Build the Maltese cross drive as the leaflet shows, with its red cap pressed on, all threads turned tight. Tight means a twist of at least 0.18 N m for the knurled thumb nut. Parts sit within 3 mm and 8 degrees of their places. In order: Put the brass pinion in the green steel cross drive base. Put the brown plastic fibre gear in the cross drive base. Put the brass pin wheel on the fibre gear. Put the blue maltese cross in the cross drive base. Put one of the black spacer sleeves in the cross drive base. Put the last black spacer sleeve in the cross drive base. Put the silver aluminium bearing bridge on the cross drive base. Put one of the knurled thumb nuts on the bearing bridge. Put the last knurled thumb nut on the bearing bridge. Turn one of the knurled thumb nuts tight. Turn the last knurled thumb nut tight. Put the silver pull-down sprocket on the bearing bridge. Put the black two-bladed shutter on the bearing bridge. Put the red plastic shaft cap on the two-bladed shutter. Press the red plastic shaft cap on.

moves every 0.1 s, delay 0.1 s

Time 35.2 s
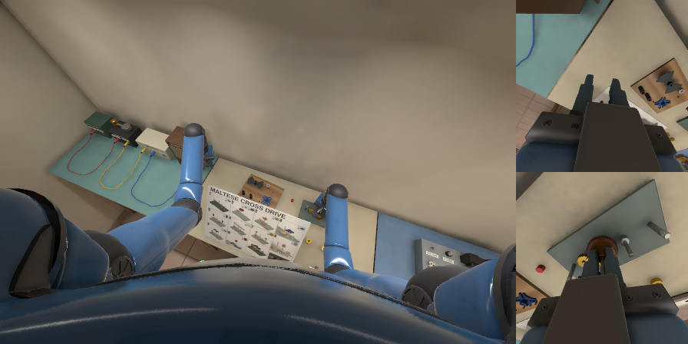C559 R577728327500600500573500431015e557654251 L440697374500600496599501513029e445642297

R500501499
hold
hold
hold
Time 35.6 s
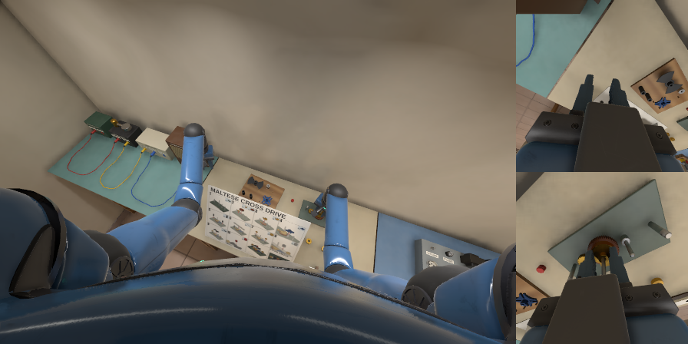C559 R577728327500600500573500431026e558654251 L440697374500600496599501513029e445642297

hold
R500489499
R500476499
R500465499
R498461499500499500500
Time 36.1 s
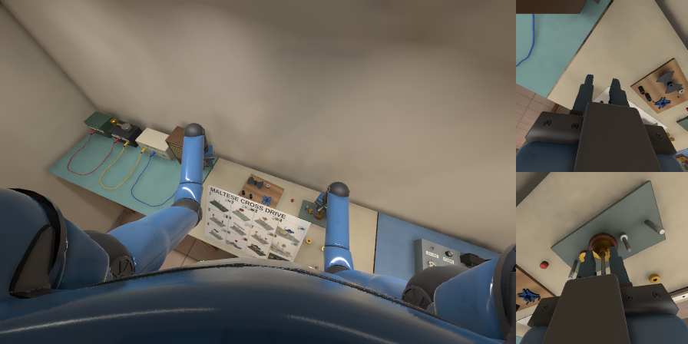C559 R577723327500600500573500431026e557654250 L440697374500600496599501513029e445642297

R489465503498494500500
R478472506496488499503
R466482511495485499500
R457490515495485500500
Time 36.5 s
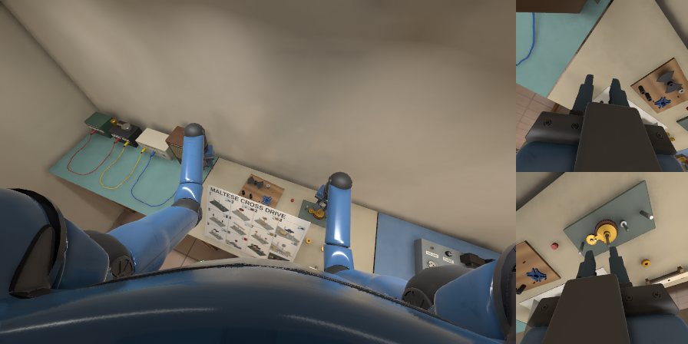C559 R572708328501600498579498438026e557654251 L440697374500600496599501513029e445642297

R453494516495485500500
R452496515495485501500
R452498516495484501500
R453501518495484501500
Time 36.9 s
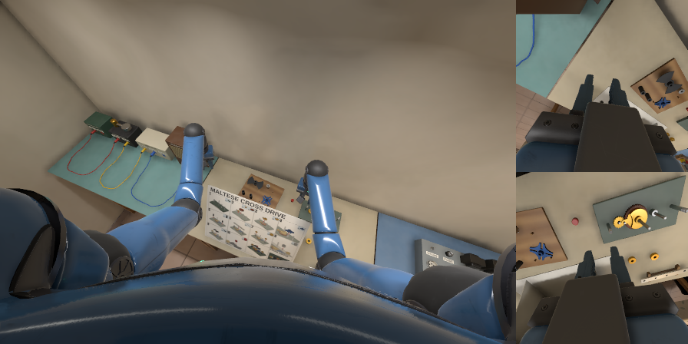C559 R552704334502599490591494459029e554652260 L440697374500600496599501513029e445642297

R454507518495484502500
R454513516496484502500
R456520512497484503500
R458525508498484504500
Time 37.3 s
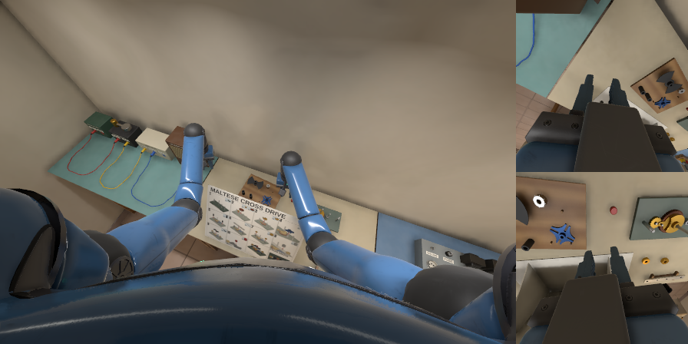C559 R531708342504599484598493483029e547648274 L440697374500600496599501513029e445642297

R462531505499484504500
R469533503500485504500
R481528501501489504500
R491521500501493503500
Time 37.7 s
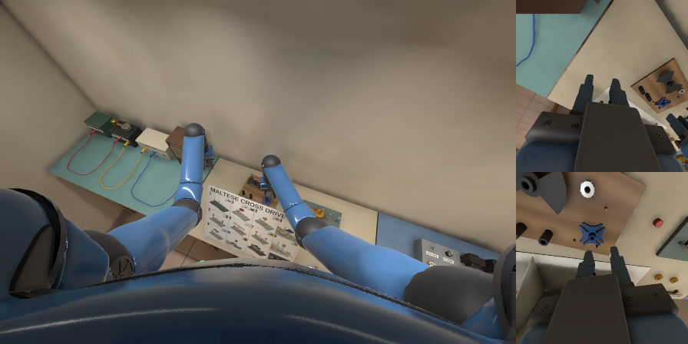C559 R515721345504598482600498507029e539642283 L440697374500600496599501513029e445642297

R497511500501496502500
hold
R501500500
hold
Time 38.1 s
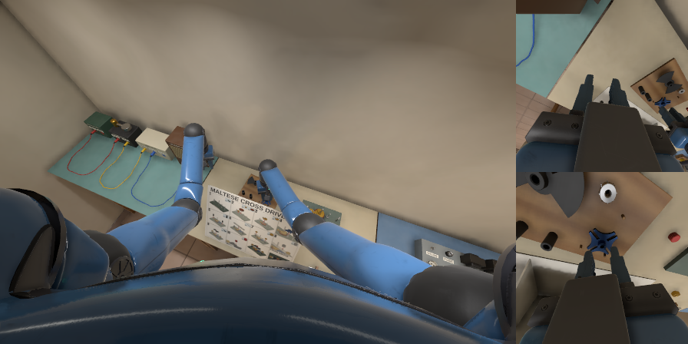C559 R512726345502598483599500515029e538641285 L440697374500600496599501513029e445642297

R500501500
R500507500
R501513500
R501514500500500499500
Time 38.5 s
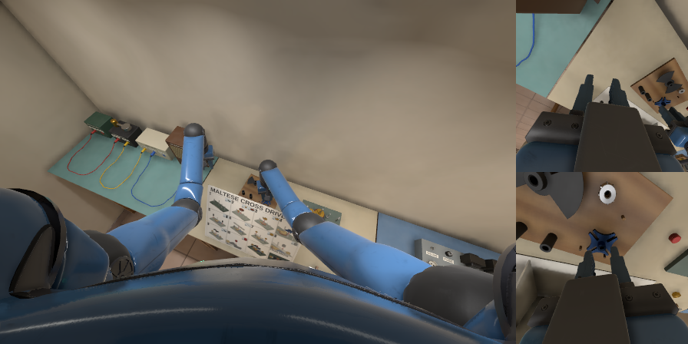C559 R512728345502599483599500514029e538641286 L440697374500600496599501513029e445642297

R500511501
R500506500
hold
hold
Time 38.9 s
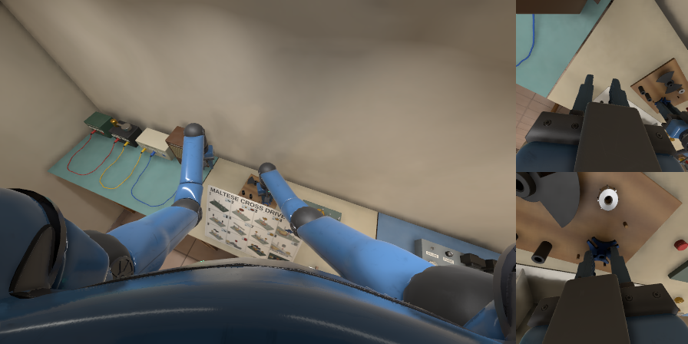C559 R512733345503598483599500514029e536638289 L440697374500600496599501513029e445642297

R500500500500500500472
hold
hold
hold
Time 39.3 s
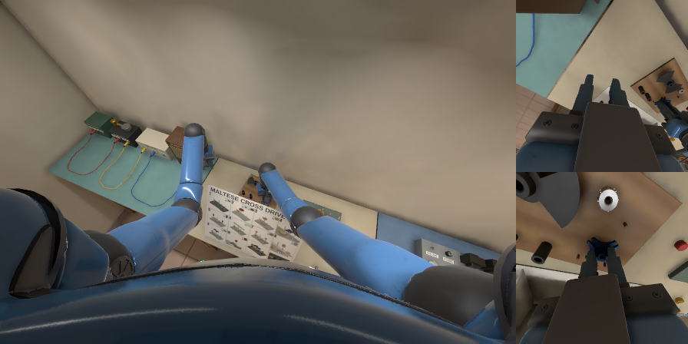C559 R512733345503598483599500514014e536638289 L440697374500600496599501513029e445642297

hold
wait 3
R500489499
R502476499499501500500
R512466498498502499500
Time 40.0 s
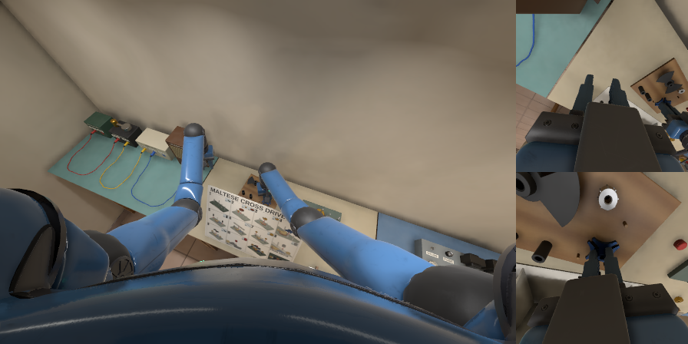C559 R512731345503598483599499514014e537639288 L440697374500600496599501513029e445642297

R523461496498502498500
R533463494498501498500
R539467493498501498500
R543472492499502498500
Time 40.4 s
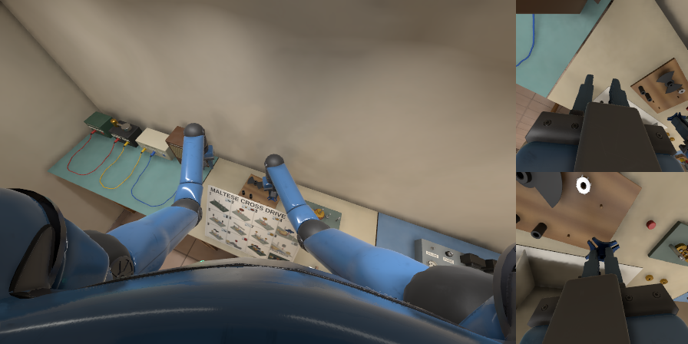C559 R521715344504598481599498512014e543645280 L440697374500600496599500513029e445642297

R545476490500502498500
R547483487502502498500
R548489485503501499500
R549494483502501499500
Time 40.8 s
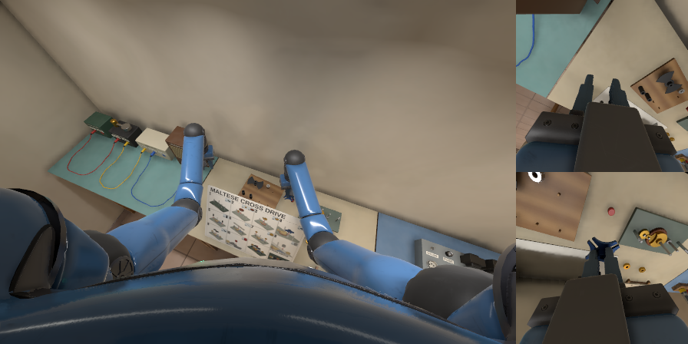C559 R540705339506598482600496509014e550649271 L440697374500600496599500513029e445642297

R549498482502501499500
R549500481501501499500
R548502482500502499500
R548504482500502500500
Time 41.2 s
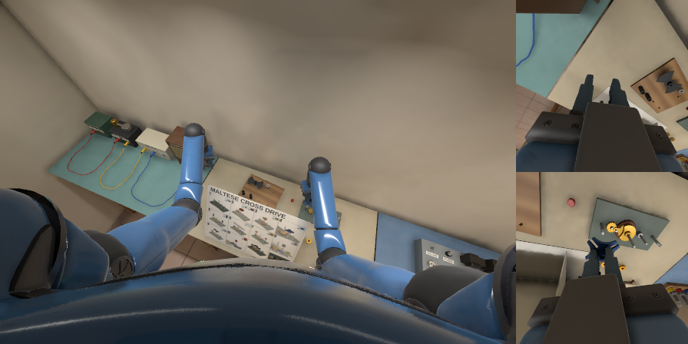C559 R562703332506599485600495507014e556652261 L440697374500600496599500513029e445642297

R547508482499502501500
R540516483499503502500
R532523487499503502500
R519524492499503502500
